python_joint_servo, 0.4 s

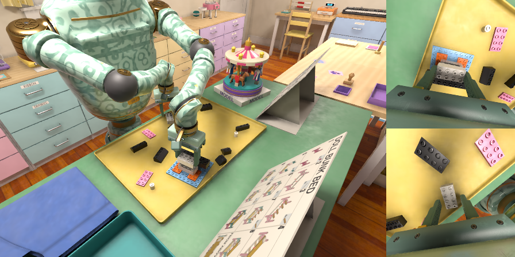R joints 81 -15 -111 100 98 -93 1, 229 123 47, -1 0 -100, -54 -84 0, 47. L joints 84 -4 -93 58 109 -96 15, 524 -49 82, -1 -1 -100, -97 -22 1, 63. Torso joints 304. Base. Camera 883 -386 598, -55 56 -62, 72 69 -1
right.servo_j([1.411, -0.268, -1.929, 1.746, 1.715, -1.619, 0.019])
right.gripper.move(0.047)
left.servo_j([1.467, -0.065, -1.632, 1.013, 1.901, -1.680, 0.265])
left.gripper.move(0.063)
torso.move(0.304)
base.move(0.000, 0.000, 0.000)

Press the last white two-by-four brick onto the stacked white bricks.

left.servo_j([1.444, -0.070, -1.636, 0.994, 1.872, -1.655, 0.244])
left.gripper.move(0.053)
